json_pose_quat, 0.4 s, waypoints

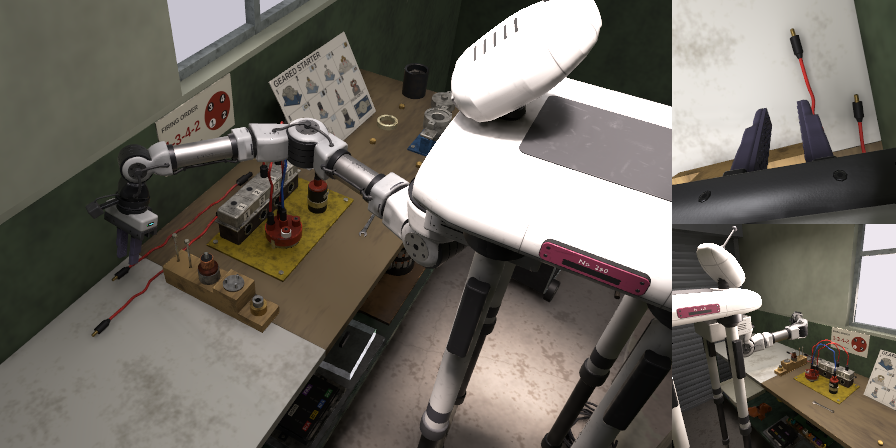R 849 243 184, 4 32 -95, 100 -7 2, 26. Base. Camera 30 824 1145, 34 -65 -68, -87 -49 4
{"arm": {"position": [0.849, 0.243, 0.184], "rotation": [0.105, -0.719, -0.675, -0.128], "gripper": 0.026}, "base": [0.000, 0.000, 0.000]}

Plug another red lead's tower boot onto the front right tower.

{"arm": {"position": [0.890, 0.329, 0.069], "rotation": [0.216, -0.696, -0.642, -0.239]}}
